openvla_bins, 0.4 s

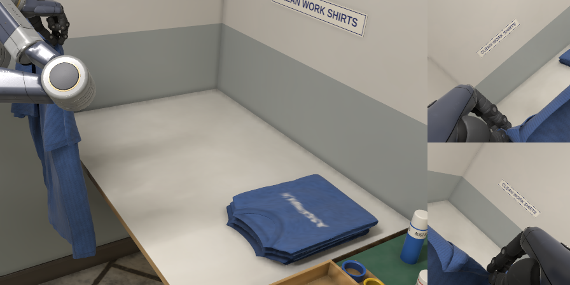R -384 -251 1253, 19 72 66, 71 -57 42, 0, tips 15 40 125, 24 50 126, 6 51 125, -10 43 56, -22 42 51. L -511 -353 1422, 25 77 59, -87 44 -22, 0, tips 14 -39 125, 25 -48 125, 6 -50 126, -10 -43 56, -22 -42 51. Base. Camera 1692, 7 -88 -47

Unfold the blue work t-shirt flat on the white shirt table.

126 156 143 128 128 128 0 128 128 128 128 128 128 128 128 128 128 128 128 128 128 128 126 156 142 128 128 128 0 128 128 128 128 128 128 128 128 128 128 128 128 128 128 128 128 128 128
